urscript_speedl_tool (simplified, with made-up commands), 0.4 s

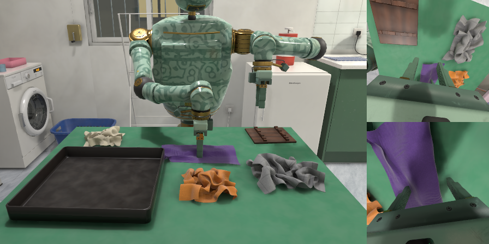R 57 464 948, -1 100 1, 4 -1 100, 92. L 279 306 987, -1 99 -17, -6 -17 -98, 46. Base. Camera 479, 0 36 93, 100 1 0

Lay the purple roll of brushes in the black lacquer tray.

right: speedl(in_tool([0.000, 0.007, 0.000, 0.00, 0.00, -0.02]), a=5)
right: rq_move(57)
left: speedl(in_tool([0.000, 0.000, 0.000, 0.00, 0.00, 0.00]), a=5)
left: rq_move(147)
set_base([0.000, 0.000, 0.000])
